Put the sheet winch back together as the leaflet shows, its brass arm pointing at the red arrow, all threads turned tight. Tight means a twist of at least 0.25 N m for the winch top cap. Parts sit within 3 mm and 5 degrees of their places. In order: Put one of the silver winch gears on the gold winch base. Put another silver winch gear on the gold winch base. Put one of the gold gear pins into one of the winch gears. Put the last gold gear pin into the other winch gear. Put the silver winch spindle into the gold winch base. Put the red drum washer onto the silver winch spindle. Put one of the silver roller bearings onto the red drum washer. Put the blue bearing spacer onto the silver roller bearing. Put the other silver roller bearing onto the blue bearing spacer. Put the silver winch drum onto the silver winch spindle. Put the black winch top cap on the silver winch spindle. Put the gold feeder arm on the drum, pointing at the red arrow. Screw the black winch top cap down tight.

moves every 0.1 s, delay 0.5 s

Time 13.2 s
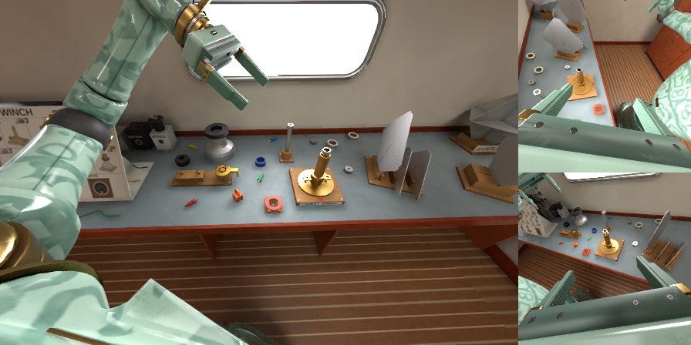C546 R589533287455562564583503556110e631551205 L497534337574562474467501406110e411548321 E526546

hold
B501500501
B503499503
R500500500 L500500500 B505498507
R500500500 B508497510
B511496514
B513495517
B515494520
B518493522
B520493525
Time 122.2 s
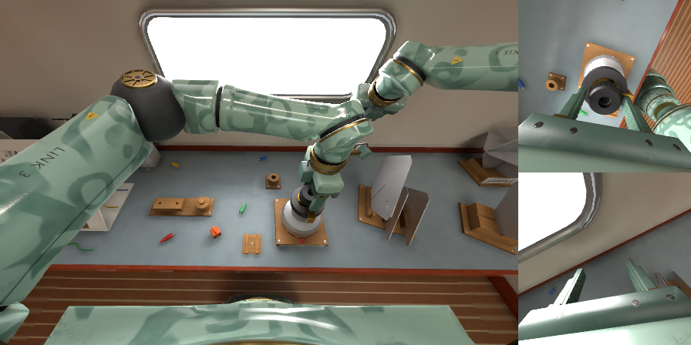C552 R576580365514582556597500476072e614515281 L533599306500600498515498401064e462534302 E500552

L500500499500442500500
L500499499500443500500
L500499499500443500500
L500500499500443500500e500516498
L500500500500443500500
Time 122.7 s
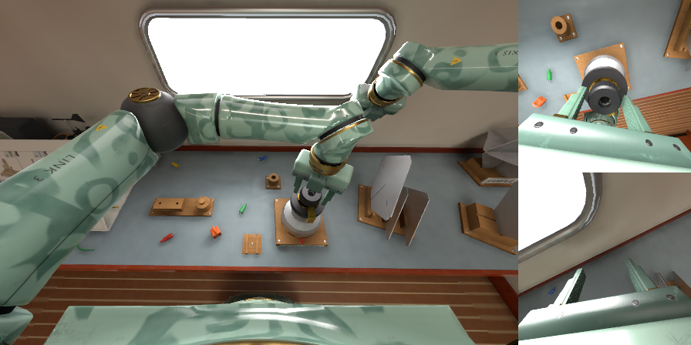C552 R576580365514582556597500476072e614515281 L533599306500600499593499463064e461540303 E500552

L500500500500443500500
L500500499500443500500e501508498
L500500499500448500500
L499499499500457500500
L499500499500471500500
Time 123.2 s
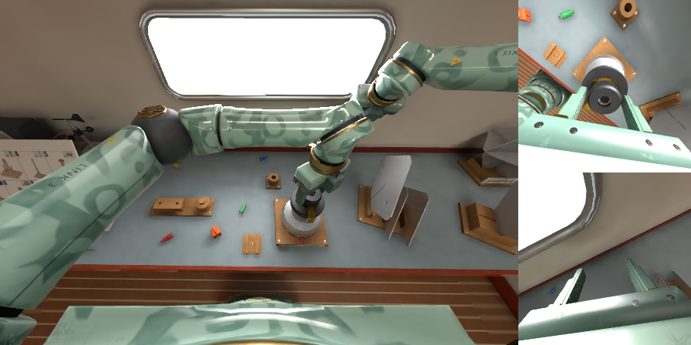C552 R576580365514582556597500476072e614515281 L533599306500600499572501569064e461548302 E500552

L500500500500487500500
hold
hold
hold
L499499499500514500480
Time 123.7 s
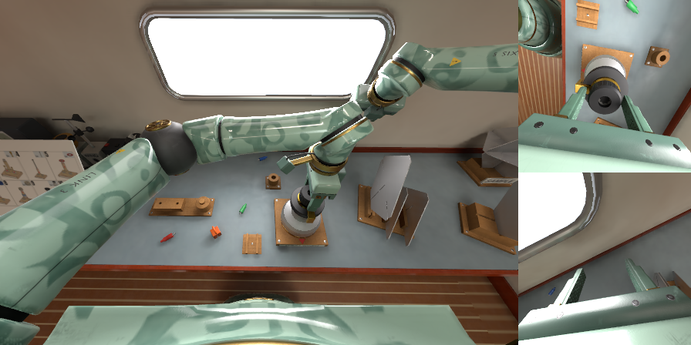C552 R576580365514582556597500476072e614515281 L532600306500600499497501600064e461553301 E500552

L499499499500529500500
L500499500500542500500
L500500500500551500500
L500500500500556500500
L500500500500558500500
L500500500501558500500
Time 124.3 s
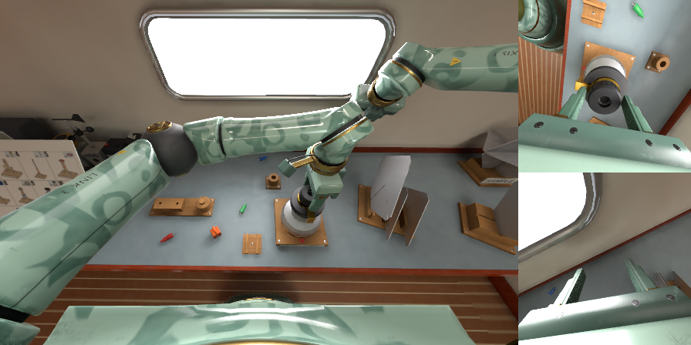C552 R576580365514582556597500476072e614515281 L533600306500600499508501600052e461551301 E500552

L500500500501557500500
L500500500501557500500e500490501
L500500500500557500500
L500500500500557500500
L500500500500557500500
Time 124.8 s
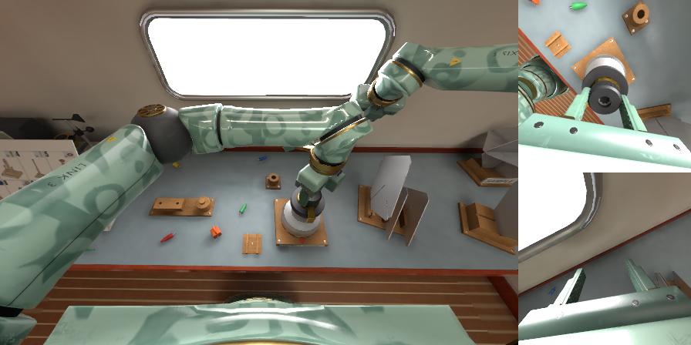C552 R576580365514582556597500476072e614515281 L533600306500600498586501551052e461544303 E500552

L500500500500557500500
L500500500500557500500
L500500500500557500500
L500500500500558500500e501494499
L500500500500558500500
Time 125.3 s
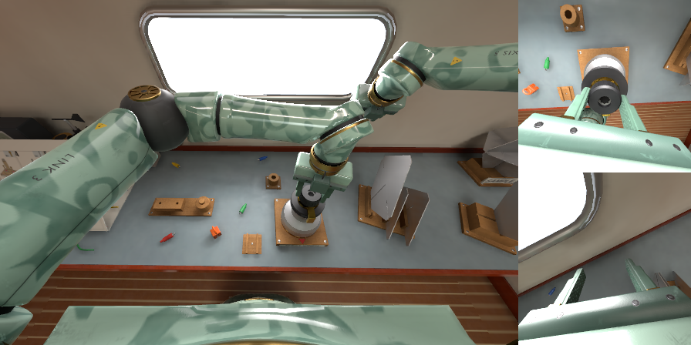C552 R576580365514582556597500476072e614515281 L533599306500600498592499462052e461538303 E500552

L500500500500557500500
L500500500500557500500
L500500500500557500500
L500500500500557500500
L500499500500557500500
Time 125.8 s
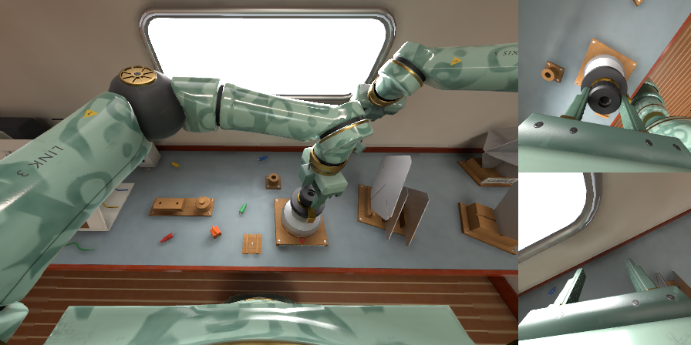C552 R576580365514582556597500476072e614515281 L533600306500600499513499401052e462533302 E500552

L500499500500557500500e501495499
L500499500500557500500
L500499500500558500500
L500499500500556500500
L500499500500548500500
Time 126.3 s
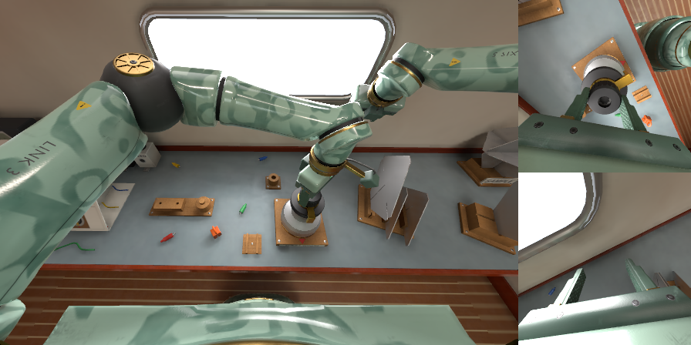C552 R576580365514582556597500476072e614515281 L533600306500600499421500438052e463529302 E500552

L500499500500534500512
L500499500500507500500
L500499500500480500500
L500500500500459500500e498508502
L499500500500448500500
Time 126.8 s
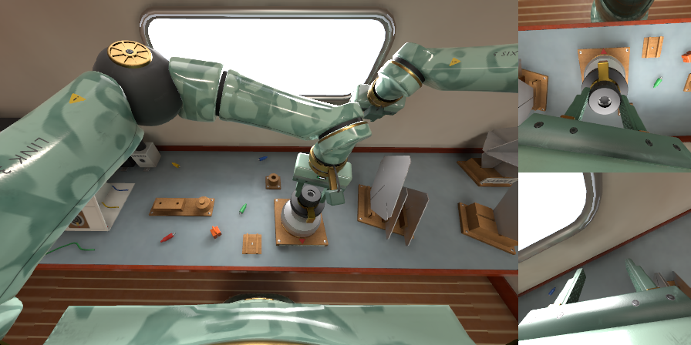C552 R576580365514582556597500476072e614515281 L533600306501600499410501544052e464525301 E500552

L499500499500444500500
L500499499500443500500
L500500499500443500500
L500500499500443500500
L500500499500443500500
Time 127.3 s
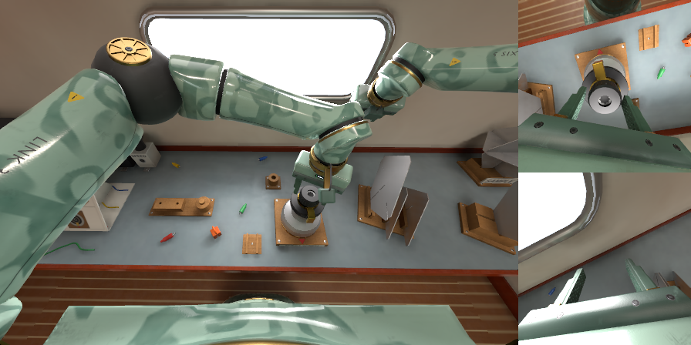C552 R576580365514582556597500476072e614515281 L533600306500600499403501525064e463527301 E500552

L500499500500442500500
L500499500500443500500
L500500499501443500500e496512502
L500500499501443500500
L500500500500442500500
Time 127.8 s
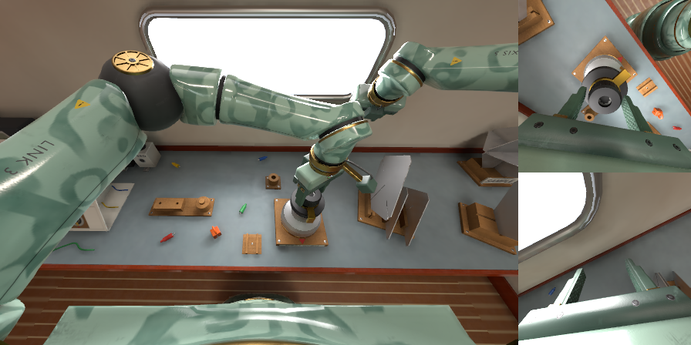C552 R576580365514582556597500476072e614515281 L533600306500600499429499430064e463530302 E500552

L500499500500443500500
L499500499500443500500
L499500499500443500500
L500500500501443500500
L500499499501443500500
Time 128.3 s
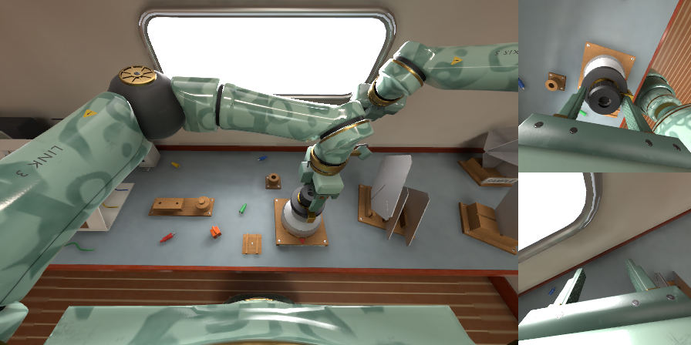C552 R576579365514582556597500476072e614515281 L533599306500600499525499403064e462534302 E500552

L500499499500443500500
L500500499500443500500e499515499
L500500500500443500500
L500500499500443500500
L500500499500443500500
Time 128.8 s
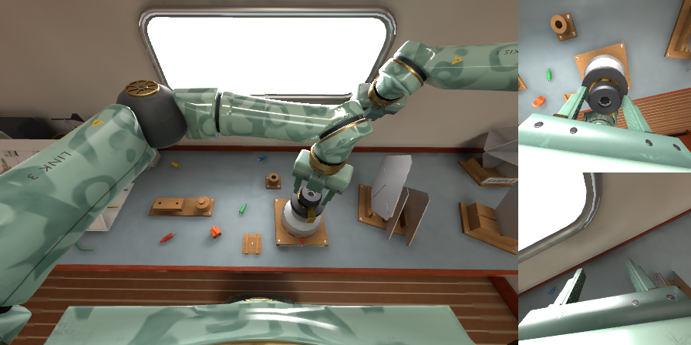C552 R576579365514582556597500476072e614515281 L533599306500600499596500473064e461539303 E500552

L500500499500443500500
L500499500500444500500
L500499499500452500500
L500500499500464500500
L500500499500480500500
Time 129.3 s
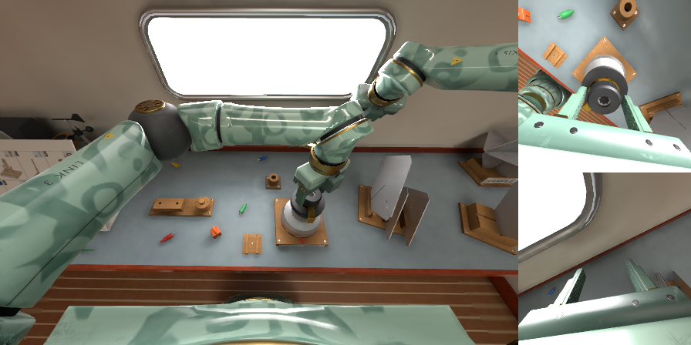C552 R576580365514582556597500476072e614515281 L533600306500600499579501562064e461545302 E500552

hold
L500499500500499500500
hold
L499500499500502500480
L499500499500514500500e500500500
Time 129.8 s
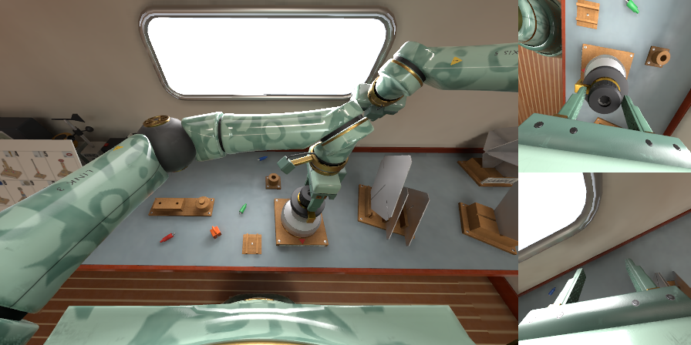C552 R576580365514582556597500476072e614515281 L533600306500600498497502600064e461551301 E500552

L500500499500528500500
L500500500501542500500
L500500500501552500500
L500500500500556500500
L500500500500557500490
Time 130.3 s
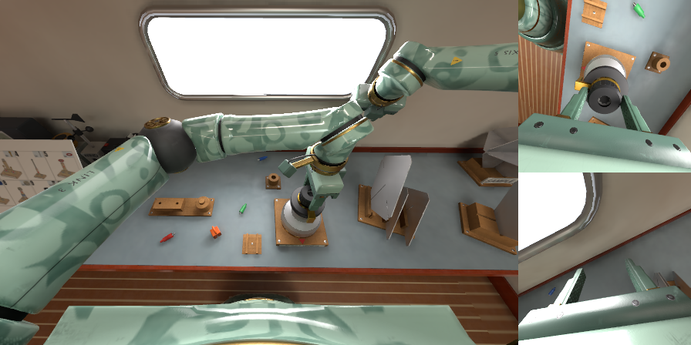C552 R576580365514582556597500476072e614515281 L533600306500600498497502600052e461551301 E500552

L500500500501557500500
L500500500501557500500e500489501
L500500500501557500500
L500500500501557500500
L500500501501557500500
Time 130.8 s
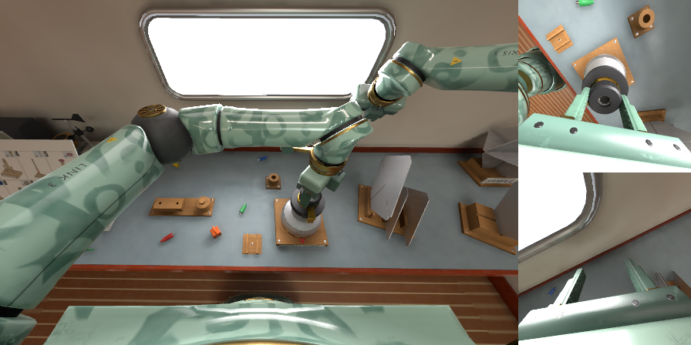C552 R576580365514582556597500476072e614515281 L533600306500600498580501560052e461545302 E500552

L500500501500557500500
L500500501500558500500
L500500500500557500500e501492499
L500500500500557500500
L500500500500558500500
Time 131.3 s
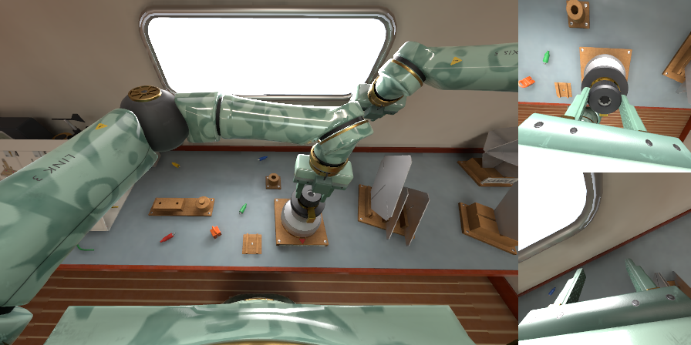C552 R576580365514582556597500476072e614515281 L533600306500600499596500472052e461539303 E500552

L501500500500558500500
L501500500500557500500
L500500500500557500500
L500500500500557500500e499496500
L500500500500557500500
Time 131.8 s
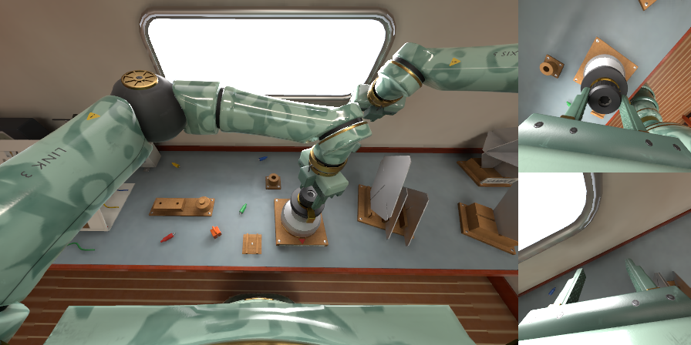C552 R576580365514582556597500476072e614515281 L533600306500600499513499401052e462533302 E500552

L500500500500557500500
L500500500500557500500
L500500500500557500500
L500500500500558500500
L500500500500556500500
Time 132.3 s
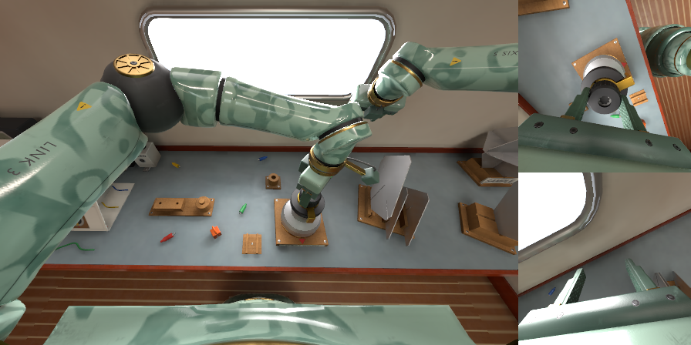C552 R576580365514582556597500476072e614515281 L533600306500600499421500438052e463529302 E500552

L500500500501548500500
L500500500501535500512
L500499500500508500500
L500499500500480500500
L500500499500459500500
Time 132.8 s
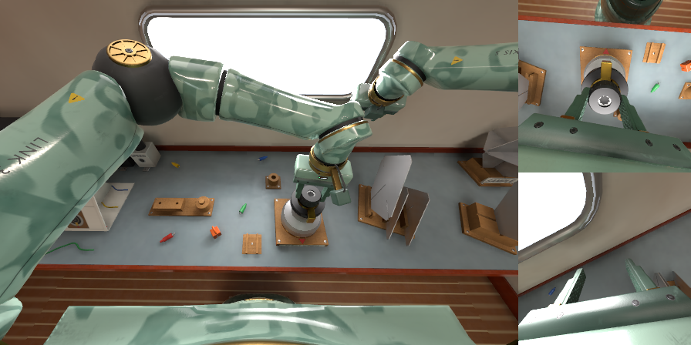C552 R576580365514582556597500476072e614515281 L533600306500600499407501536052e464525301 E500552

L500500499500448500500e497509502
L500499500500443500500
L499500500500443500500
L499500499500443500500
L500500499500443500500
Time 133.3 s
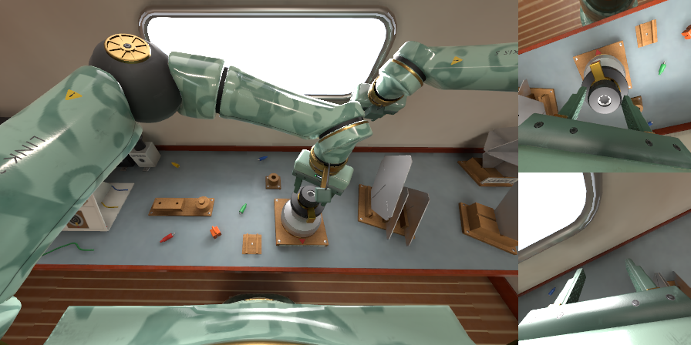C552 R576580365514582556597500476072e614515281 L533600306500600499406501535064e464525301 E500552

L500499499500443500500
L500499500501443500500
L500499500501442500500
L500500499500442499500
L500500499500443499500e497512502
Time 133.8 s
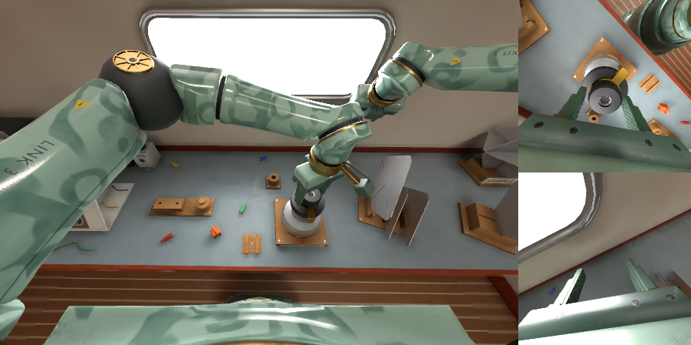C552 R576580365514582556597500476072e614515281 L533600306500600499416499446064e463528302 E500552

L500500499500443500500
L500500500500443500500
L500499500500443500500
L499499499500443500500
L500500499500443500500
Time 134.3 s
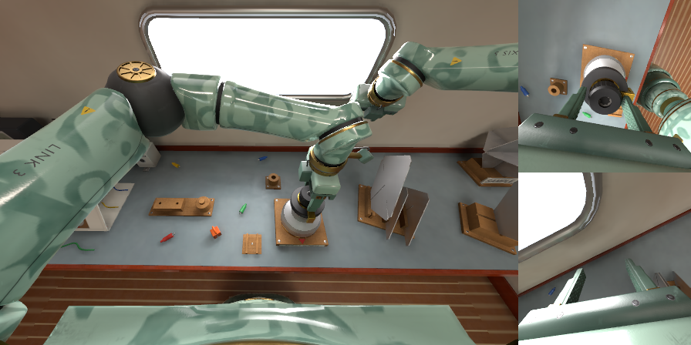C552 R576580365514582556597500476072e614515281 L533600306501600499505499400064e462532302 E500552

L500500499500443500500
L500500499500443500500e499514500
L500500500500443500500
L500500500500443500500
L500499499500443500500
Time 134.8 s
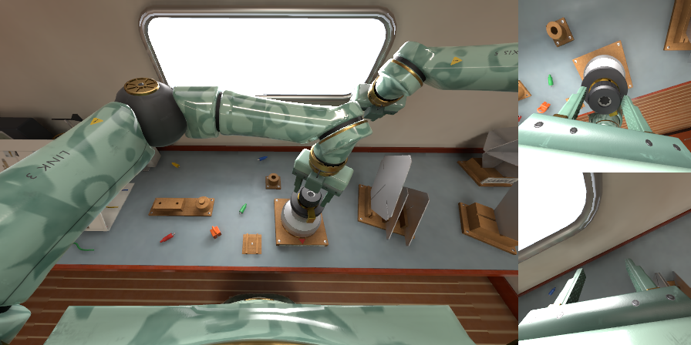C552 R576580365514582556597500476072e614515281 L533600306501600499593499463064e461538303 E500552

L500499499500443500500
L500499499500443500500
L500500500500444500500e501517497
L500500500500452500500
L500500499500463500500
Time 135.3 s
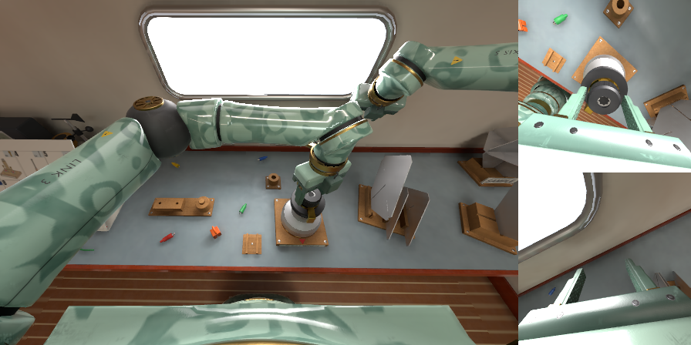C552 R576580365514582556597500476072e614515281 L533600306500600499579501562064e461544302 E500552

L500500499500480500500
L500500499500493500500
hold
hold
L499499500500514500480
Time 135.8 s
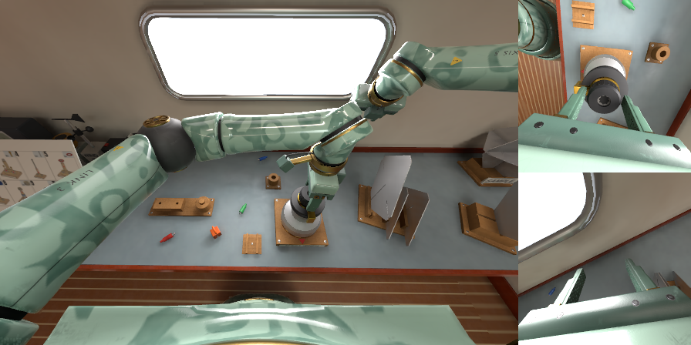C552 R576580365514582556597500476072e614515281 L533600306500600499500501600064e461551301 E500552

L499500500500529500500
L499500500500543500500
L499500500501552500500
L499500500501557500500
L499500500501558500500
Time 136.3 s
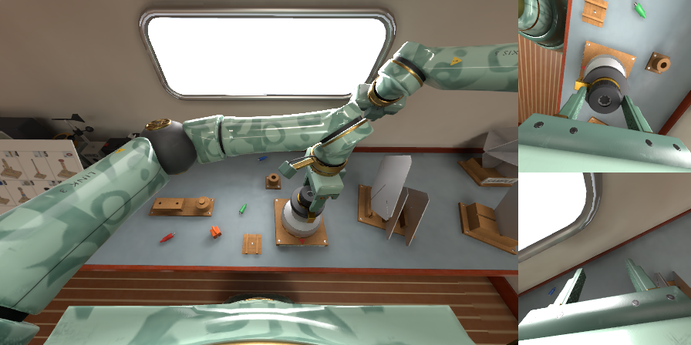C552 R576580365514582556597500476072e614515281 L533600306500600499496501600063e461552301 E500552

L499500500501558500500
L500500501501558500500e501489500
L500500501501557500500
L500500501501557500500
L500500501501558500500
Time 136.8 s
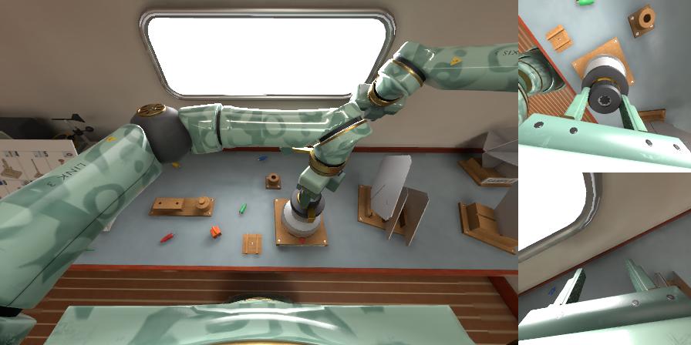C552 R576580365514582556597500476072e614515281 L533600306501600498579501561053e461544302 E500552

L500500501501558500500
L500500501501557500500
L500500501501557500500e501492500
L501500501501557500500
L501500501501558500500
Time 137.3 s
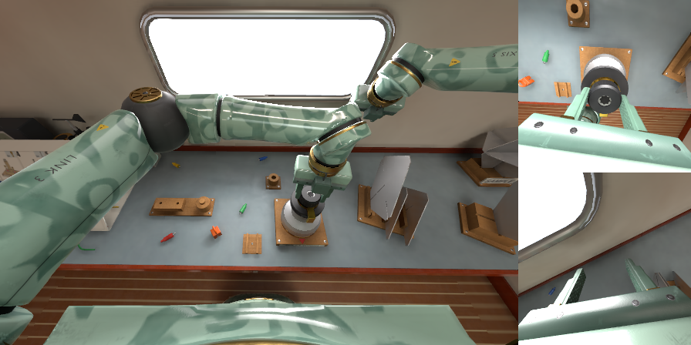C552 R576580365514582556597500476072e614515281 L533601306500600498592499462053e461538303 E500552

L501500500501558500500
L501500500501557500500
L501500500500557500500
L501500500500557500500
L501500500500557500500
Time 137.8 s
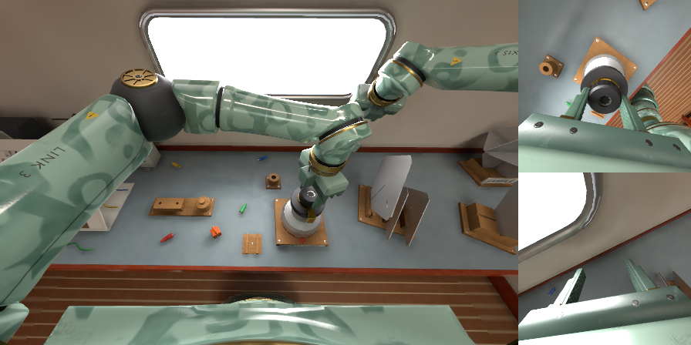C552 R576580365514582556597500476072e614515281 L533600306500600499524499403053e462534302 E500552

L501500500500558500500e500496499
L501500500500557500500
L500500499500557500500
L500500499500557500500
L500500499500556500500
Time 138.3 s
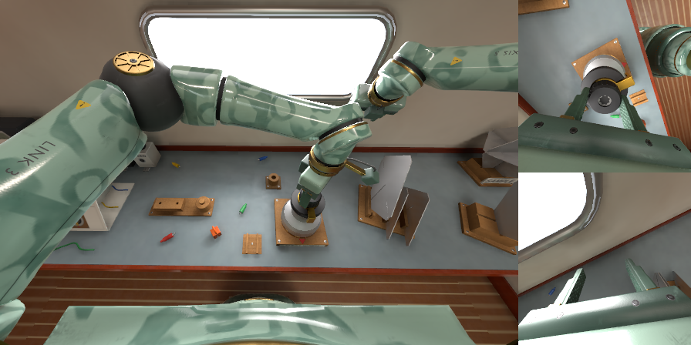C552 R576580365514582556597500476072e614515281 L533600306500600499421499438053e463528301 E500552

L500500500500549500500
L500500499500539500500
L500499499500523500500
L500499500500510500500
hold
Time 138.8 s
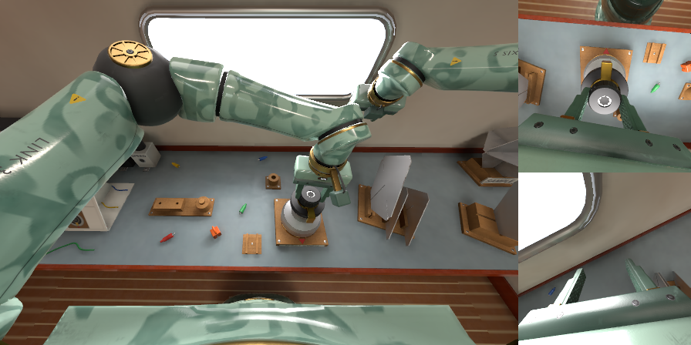C552 R576580365514582556597500476072e614515281 L533600306501600499403501525053e464526301 E500552

hold
L499499500500500500523
hold
hold
L500500499
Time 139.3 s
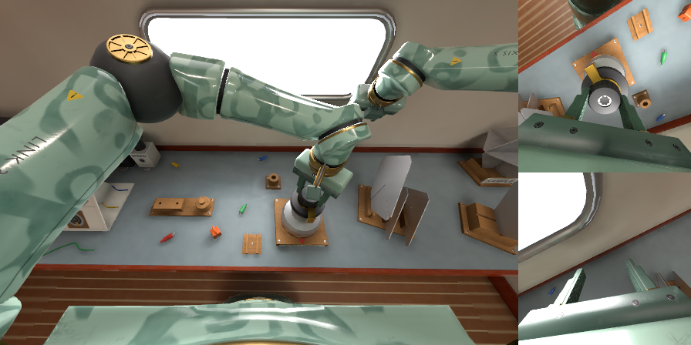C552 R576580365514582556597500476072e614515281 L533600306501600499424501566052e464525301 E500552

L500499499
L500491499
L500482499
L499474499500498500500
L497471499500495500500
L486477497500492500500
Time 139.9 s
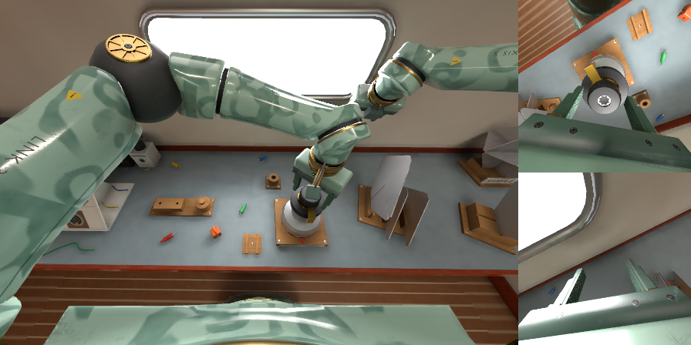C552 R576580365514582556597500476072e614515281 L533600306501600499424501566075e464525301 E500552

L473485495500489500500
L460491494500486500500e460493507
L453494492500484500500
L449496491500483500500
L449498491499483501500
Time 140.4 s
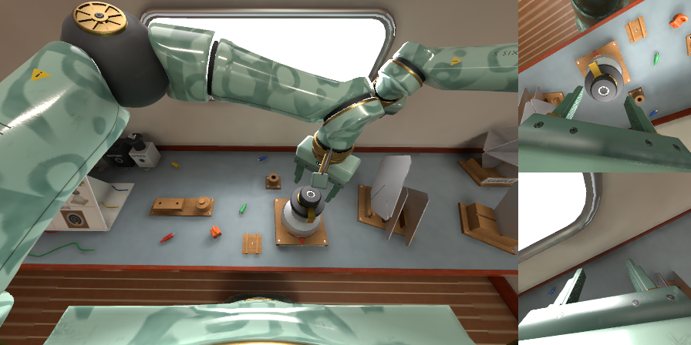C552 R576580365514582556597500476072e614515281 L531588305501600499420501561075e460517300 E500552

L453499492499484501500
L459500492499486501500
L469500494500489501500
L479500496500492501500
L490500498
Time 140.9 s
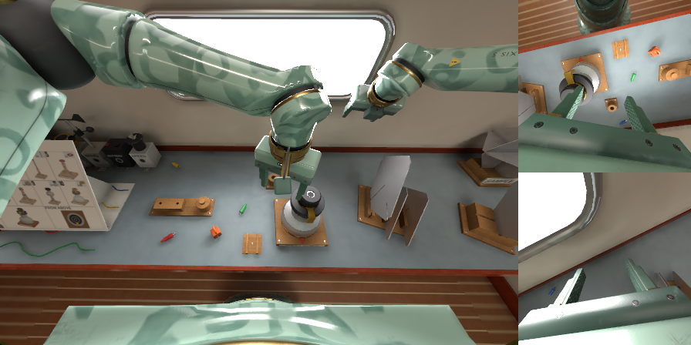C552 R576580365514582556597500476072e614515281 L507586302501600500407501536075e437514302 E500552

L496500499
hold
hold
hold
hold
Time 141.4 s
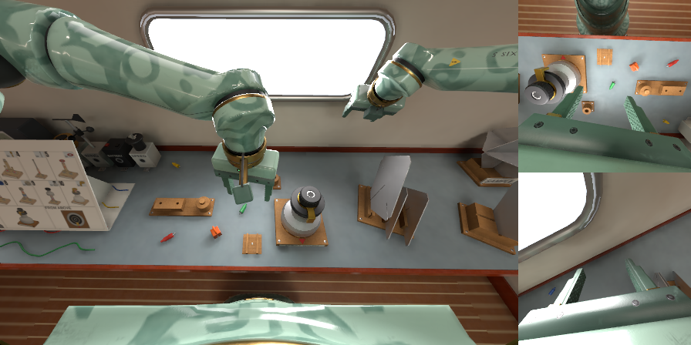C552 R576580365514582556597500476072e614515281 L493586299501600500402501519075e424513300 E500552

hold
hold
hold
hold
hold
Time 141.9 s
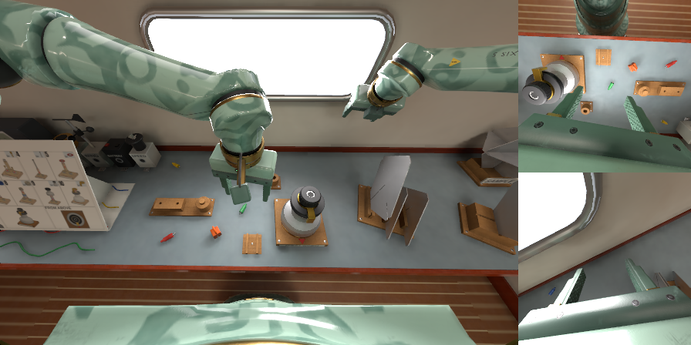C552 R576580365514582556597500476072e614515281 L493586299500600500402500519075e423513300 E500552

hold
hold
hold
hold
hold
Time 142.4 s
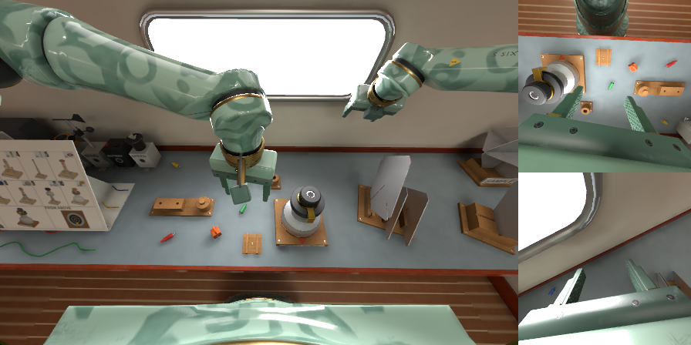C552 R576580365514582556597500476072e614515281 L493586299500600500402500519075e423513300 E500552

done
